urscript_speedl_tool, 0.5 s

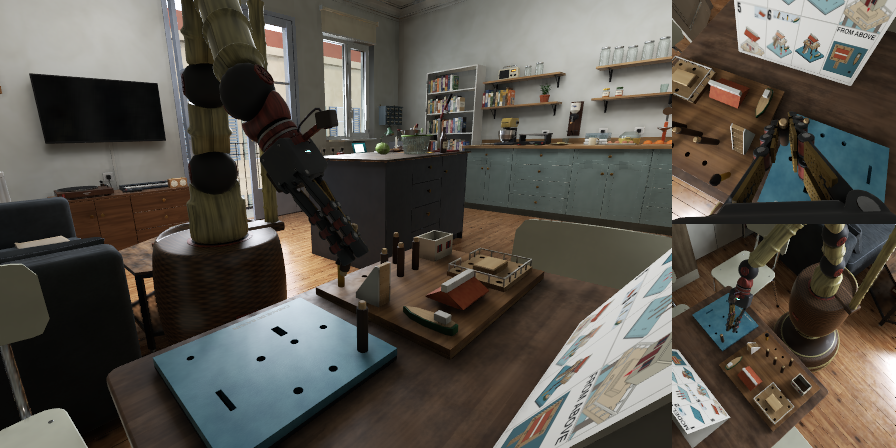R 20 155 480, 54 81 -23, -39 0 -92, 14. Camera 1062, -1 25 97, 100 3 0

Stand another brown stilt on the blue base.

speedl(in_tool([-0.031, 0.169, 0.074, -0.07, 0.37, 0.08]), a=5)
rq_move(239)
